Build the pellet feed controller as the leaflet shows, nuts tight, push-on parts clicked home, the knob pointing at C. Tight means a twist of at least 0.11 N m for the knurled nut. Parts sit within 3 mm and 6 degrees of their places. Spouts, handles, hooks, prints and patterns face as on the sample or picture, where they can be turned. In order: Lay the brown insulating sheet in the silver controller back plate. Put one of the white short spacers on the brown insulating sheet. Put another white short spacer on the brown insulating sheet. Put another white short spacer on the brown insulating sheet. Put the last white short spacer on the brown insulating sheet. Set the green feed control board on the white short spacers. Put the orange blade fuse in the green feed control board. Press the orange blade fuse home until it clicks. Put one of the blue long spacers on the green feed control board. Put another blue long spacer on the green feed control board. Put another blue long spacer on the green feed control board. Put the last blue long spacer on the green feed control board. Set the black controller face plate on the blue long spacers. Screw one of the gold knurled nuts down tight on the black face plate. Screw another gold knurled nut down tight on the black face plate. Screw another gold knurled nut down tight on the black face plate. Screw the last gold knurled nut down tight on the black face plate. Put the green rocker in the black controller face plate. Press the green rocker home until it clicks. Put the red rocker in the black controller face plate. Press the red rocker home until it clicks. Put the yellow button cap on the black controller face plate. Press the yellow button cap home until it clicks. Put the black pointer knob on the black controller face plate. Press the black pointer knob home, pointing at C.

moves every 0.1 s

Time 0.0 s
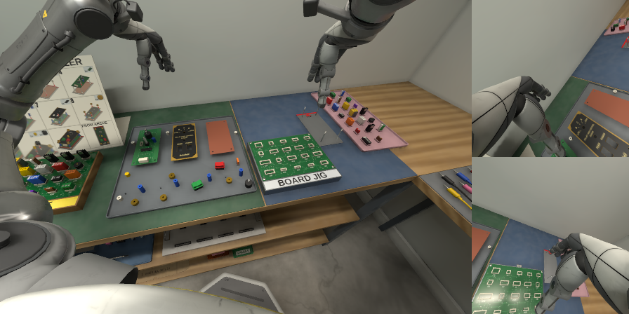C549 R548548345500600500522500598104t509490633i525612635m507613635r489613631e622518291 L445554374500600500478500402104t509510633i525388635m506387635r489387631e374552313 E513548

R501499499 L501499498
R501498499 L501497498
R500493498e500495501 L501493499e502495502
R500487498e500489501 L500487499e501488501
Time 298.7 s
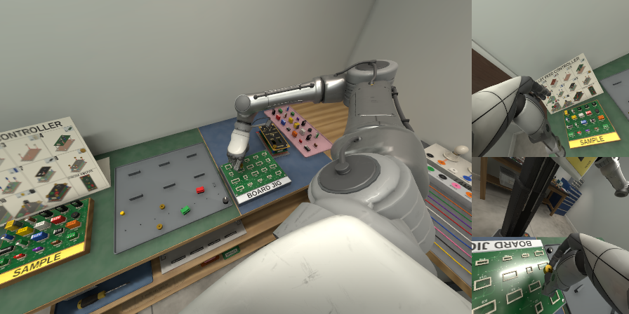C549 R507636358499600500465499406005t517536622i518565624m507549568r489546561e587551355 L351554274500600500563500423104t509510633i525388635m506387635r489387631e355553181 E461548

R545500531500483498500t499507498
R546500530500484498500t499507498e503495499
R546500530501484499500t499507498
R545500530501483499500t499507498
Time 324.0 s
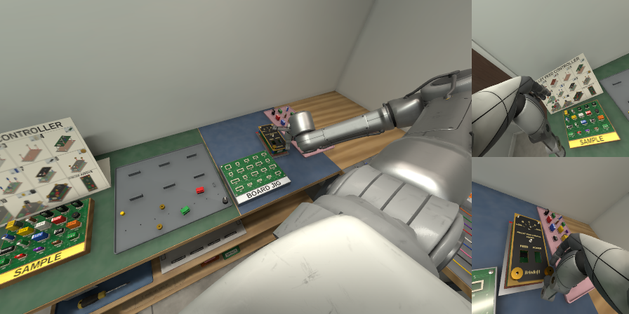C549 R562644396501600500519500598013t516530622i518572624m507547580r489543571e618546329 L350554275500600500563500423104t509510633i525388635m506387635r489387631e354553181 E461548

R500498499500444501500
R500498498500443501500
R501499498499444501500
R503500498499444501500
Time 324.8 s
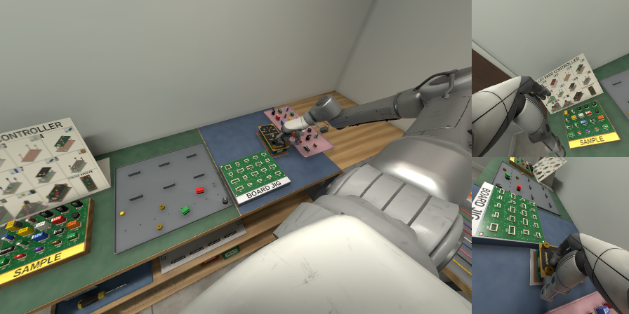C549 R562644396500600501401500510013t516530622i518572624m507547580r489543571e618546329 L350554275500600500563500423104t509510633i525388635m506387635r489387631e354553181 E461548

R500499499499444500500
R500499499499444500500
R500498499499445499500
R499498499499445499500
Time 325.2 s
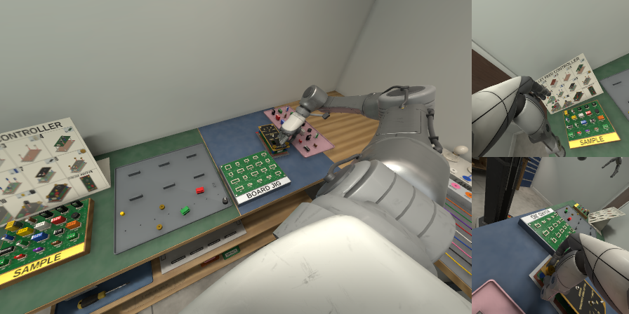C549 R562644396499600501425500434013t516530622i518572624m507547580r489543571e607561340 L350554274500600500563500423104t509510633i525388635m506387635r489387631e354553181 E461548

R499498499499444499500
R498498498499444499500
R498497498500444498500
R499497498500444498500
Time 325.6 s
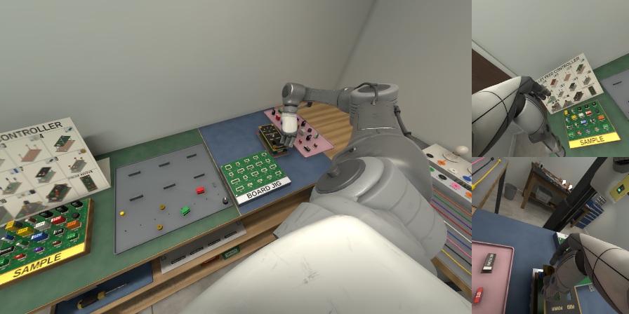C549 R562644395499600501498501400013t516530622i518572624m507547580r489543571e594564350 L351554274500600500563500423104t509510633i525388635m506387635r489387631e355553180 E461548

R500498498500448499500
R500498498499468499500
R500498498499488499500
hold
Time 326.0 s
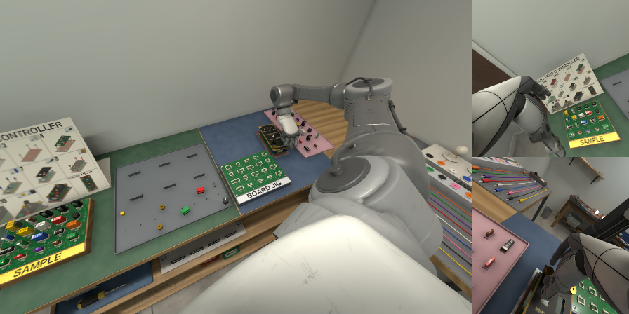C549 R562644395500600500536500407013t516530622i518572624m507547580r489543571e590562353 L351554274500600500563500423104t509510633i525388635m506387635r489387631e355553181 E461548

hold
Rt500501500i500498500
R499499499501500500500t501504500i501495500
hold
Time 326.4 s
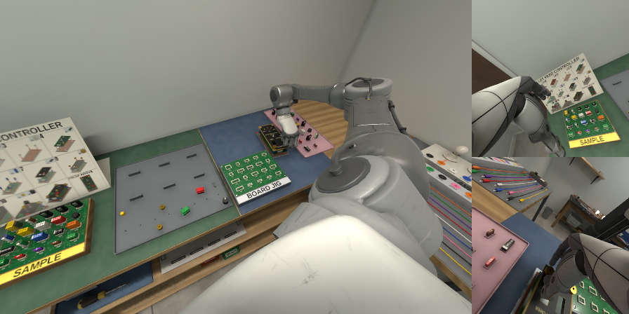C549 R562644395500600500536500407010t517532622i518569624m507547580r489543571e590562353 L351554274500600500563500423104t509510633i525388635m506387635r489387631e354553180 E461548

Rt501504500i501495500
Rt501504500i500495500
R500499499500504500500t501504500i500495500
R500499499500523500500t500502500i500498499
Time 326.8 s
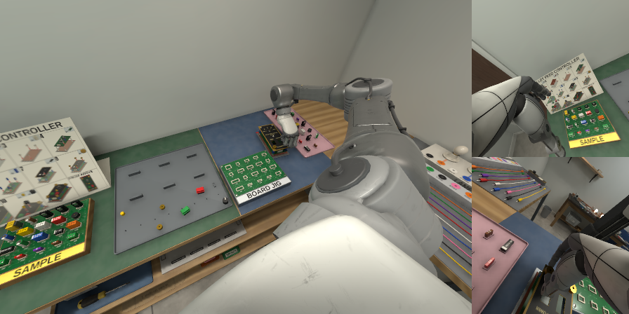C549 R562644395500600500530500405006t517534622i518566625m507547580r489543571e590562353 L351554274500600500563500423104t509510633i525388635m506387635r489387631e355553181 E461548

R500499500500543500500t500505498i501494496m500500498r500500498
R501500500500553500500t501509497i502490495m500500496r500500497
R501499500500555500500t501510497i502489495r500500497
R502498499501555500500t501509497m500500497r500500497
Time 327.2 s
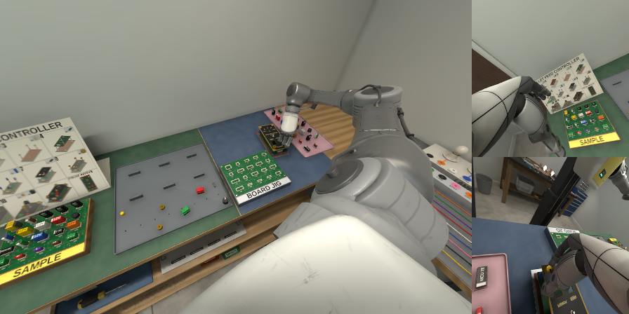C549 R562644396501600500455500411004t517536622i519566623m507547576r489543568e596565348 L351554274500600500563500423104t509510633i525388635m506387635r489387631e354553180 E461548

R502499499501556501500t500509497m500500497r500500497
R501499499501556501500t500509497m500500497r500500497
R501498499501556501500t500509497m500500497r500501497
R501498498501556501500t500509497m500500497r500501497
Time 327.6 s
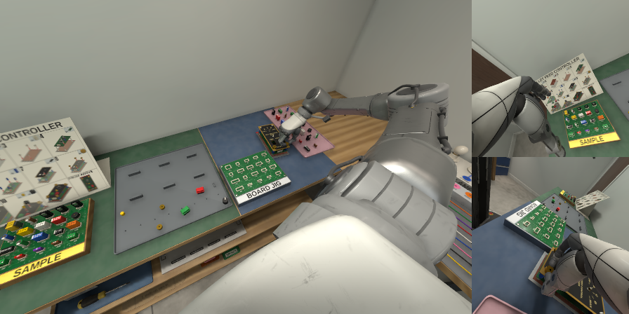C549 R562644396502600499404501472004t517536622i519566623m507547573r489544564e610558337 L350554274500600500563500423104t509510633i525388635m506387635r489387631e354553181 E461548

R501498498501555501500t500509497m500500497r500501497
R501498498501555501500t500509497m500500497r500501497
R500499498501556501500t500509497m500501497
R500499497501556501500t500509497r500501499
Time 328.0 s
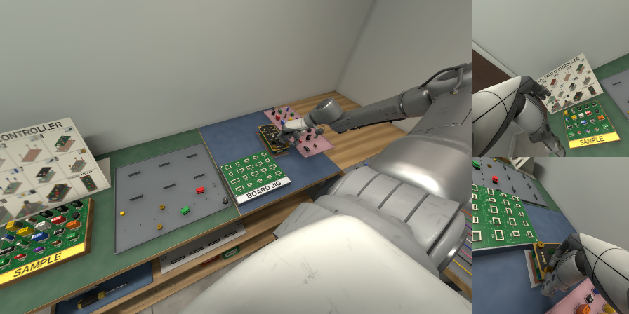C549 R562644396500600498414501552004t517536622i519565623m507547569r489545561e618542328 L350554275500600500563500423104t509510633i525388635m506387635r489387631e354553181 E461548

R500499497501556500500t500509497r500502499
R499499498501555500500t500509497m500501499e495482502
R498498498502555500500t500510497
R499498498502555499500t500510497
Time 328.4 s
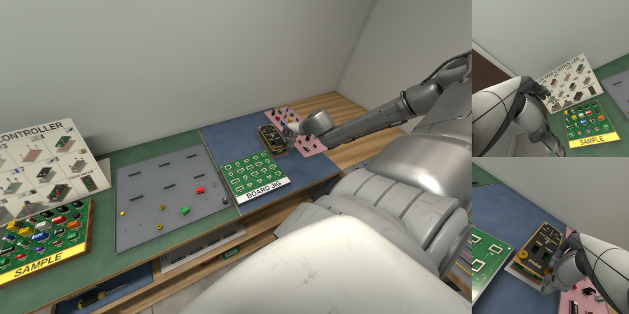C549 R562644396498600500480500598006t517534622i519564623m507549568r489547560e617534328 L350555275500600500563500423104t509510633i525388635m506387635r489387631e354553181 E461548

R500499497500556499500t500512496
R499499497499556499500t501512496
R499499497499555498500t501512496
R499499497499555498500t500511497e485561516
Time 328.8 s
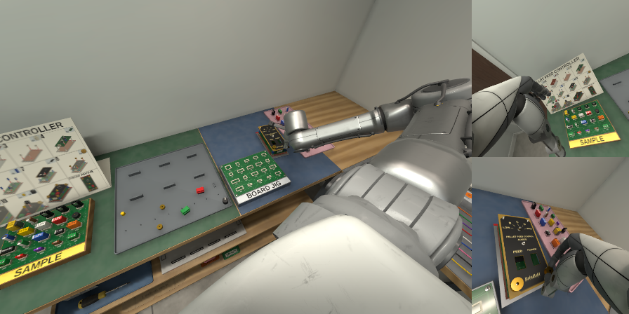C549 R562644396498600500558501581005t517535622i519564623m507549568r489547560e617552330 L350555275500600500563500423104t509510633i525388635m506387635r489387631e354553181 E461548

R498499498500555498500t500511497
R498499499500555498500t500511497
R499499499499551499500t500511497e469545518
R499499498499532499500t500511496
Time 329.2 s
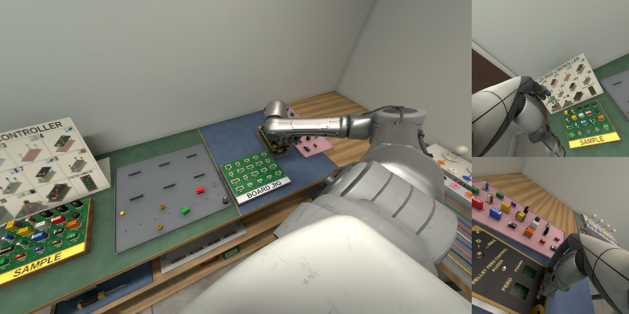C549 R562644395498600501598501519005t517535622i519564623m507549568r489547560e608573337 L350554274500600500563500423104t509510633i525388635m506387635r489387631e355553181 E461548

R499499499499512498500t500511496
Rt500510497
Rt500510497
Rt500507498i501493497
Rt500503499i500497499
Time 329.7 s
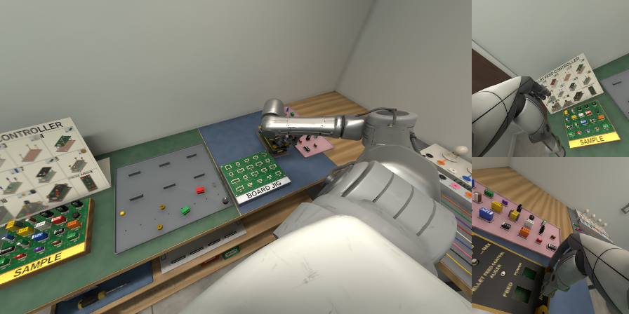C549 R562644395500600500599500514005t517535622i519565623m507549568r489547560e605575339 L350554274500600500563500423104t509510633i525388635m506387635r489387631e354553181 E461548

Rt500499500i500501500
hold
Rt500499500
Rt500499500i500500499
Rt500497500i500502500
Rt499496500i499504500
Rt500497500i500504500
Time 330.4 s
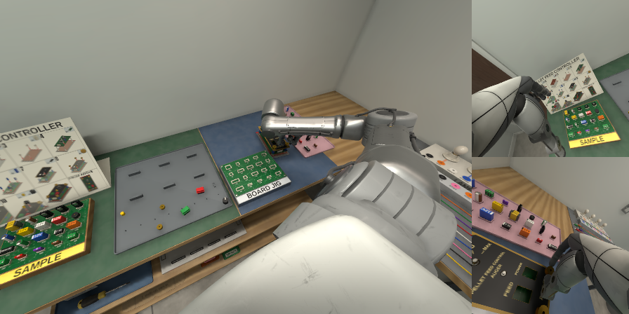C549 R562644395500600500599500514012t516531622i518569624m507549568r489547560e605576339 L350554274500600500563500423104t509510633i525388635m506387635r489387631e354553181 E461548

Rt500499500m500499504r500498504
R501499499500496500500i500502500m500498507r500499505
R501499499501477501500t500499500m500499509r500499506
R501499499501457501500m500499507r500499506
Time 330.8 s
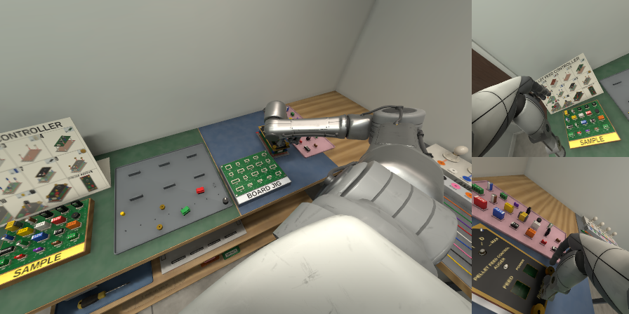C549 R562644395500600500593500536013t516530622i518572623m507547576r489546566e607573337 L351554274500600500563500423104t509510633i525388635m506387635r489387631e355553180 E461548

R501498498500447500500m500500505r500499505
R501498497500445500500m500500503r500498504e523448484
R500498498501444501500r500499503
R500498500501444501500
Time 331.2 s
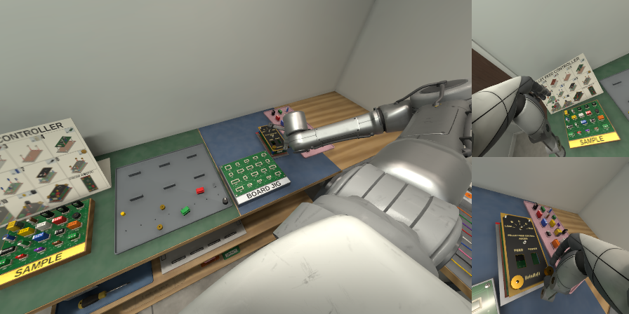C549 R562645396500600500538500593014t516529622i518572623m507547579r489544571e617552331 L350555274500600500563500423104t509510633i525388635m506387635r489387631e354553181 E461548

R500499500500444501500m500500501e502444492
R499498499500444501500
R499498498500444502500
R501499497499444501500
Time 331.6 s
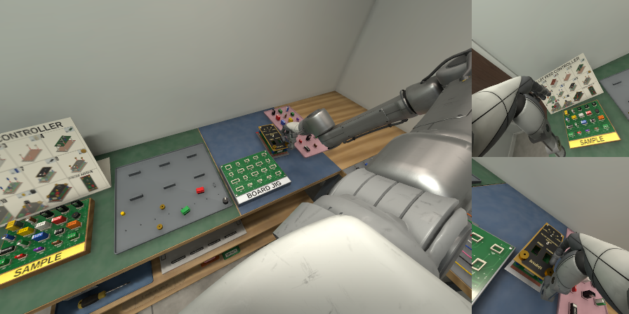C549 R562644396500600500458500591014t516529622i518572623m507547580r489544571e617534328 L350554275500600500563500423104t509510633i525388635m506387635r489387631e355553181 E461548

R503500497499444500500
R503500499499444501500
R502499499499444501500
R501498499499444501500
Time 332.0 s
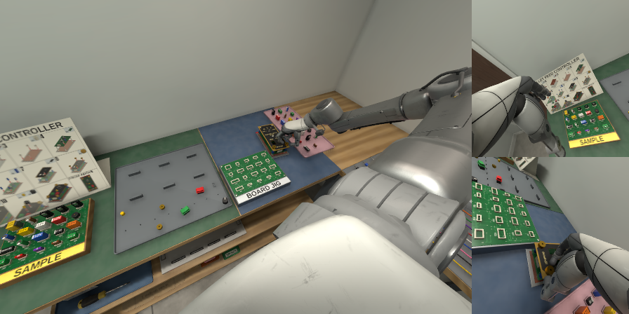C549 R562644396501600500405501530014t516529622i518572623m507547580r489544571e619544327 L350554275500600500563500423104t509510633i525388635m506387635r489387631e354553181 E461548

R500498499499444501500
R500499499499445500500
R499499499499445499500
R499498499499444499500
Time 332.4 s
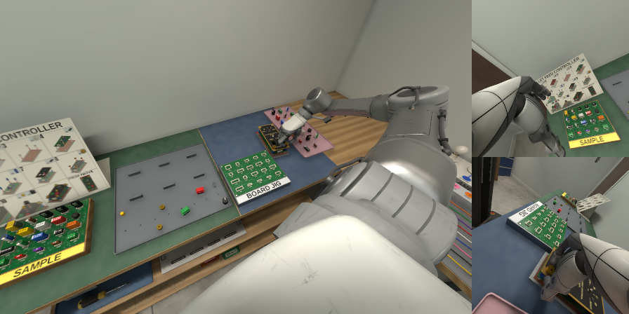C549 R562644396500600501413500451014t516529622i518572623m507547580r489544571e611559337 L350554274500600500563500423104t509510633i525388635m506387635r489387631e354553181 E461548

R499498499499444499500
R499498499499445499500
R498498499499444499500
R498498498500444499500
